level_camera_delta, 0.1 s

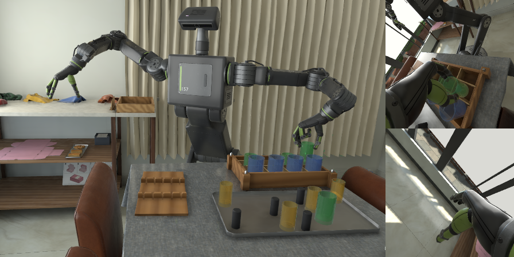R -568 211 1393, 0 100 0, -87 0 -49, 96, tips 15 -12 123, 21 106 124, 4 106 125, -13 107 122, -28 104 102. L 463 335 1175, 0 100 0, 86 1 -51, 43, tips 16 -17 124, 24 -75 126, 6 -74 125, -10 -43 56, -22 -42 51. Base. Camera 1219, 1 24 97, 100 -4 0

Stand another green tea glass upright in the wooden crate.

R500500500t500500500 L500522499501500500485t501482497i499509499m501508498r500500500l500500500
